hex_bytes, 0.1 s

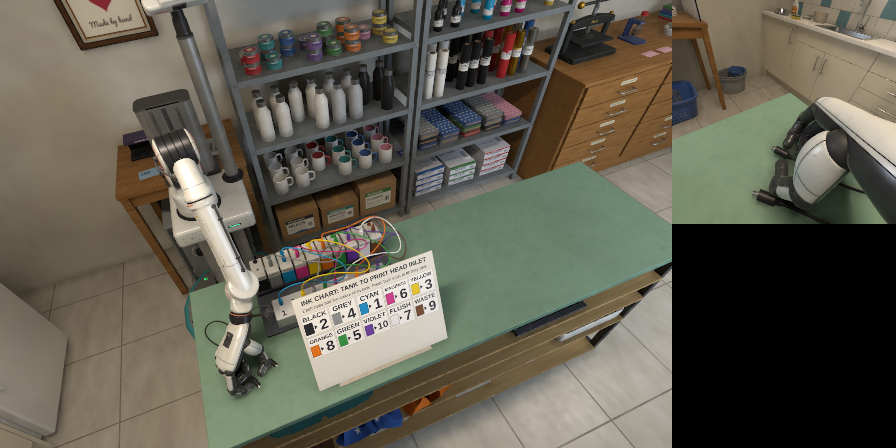R -313 1110 423, 34 91 -26, -61 0 -79, 10, tips 25 44 155, 25 89 156, 9 61 105, -14 57 94, -30 55 85. Base. Camera 1960, -5 73 69, 100 7 0

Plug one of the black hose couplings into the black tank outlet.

800800800800800800FA380081A80080D7E6800800800800800800800800800800800800800
